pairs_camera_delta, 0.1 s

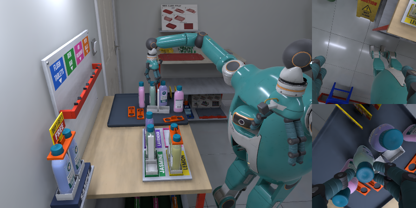R -23 -137 1315, 0 88 47, 73 32 -60, 30, tips 0 -24 145, 12 23 147, -12 23 147. L 319 100 574, 0 88 48, -31 -45 84, 126, tips 0 75 145, 12 -74 147, -12 -74 147. Base. Camera 676, 0 -88 -47

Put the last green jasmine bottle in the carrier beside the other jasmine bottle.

R: position x=+0 y=+2 z=+2 rotation rx=+0.0 ry=+0.0 rz=+0.1 grip=-17 thumb thumb_x=+0 thumb_y=+9 thumb_z=-2 index index_x=+0 index_y=-8 index_z=-2 middle middle_x=+0 middle_y=-8 middle_z=-2 | L: position x=+0 y=+0 z=+0 | base forward=+0 left=+0 turn_left=+0.0
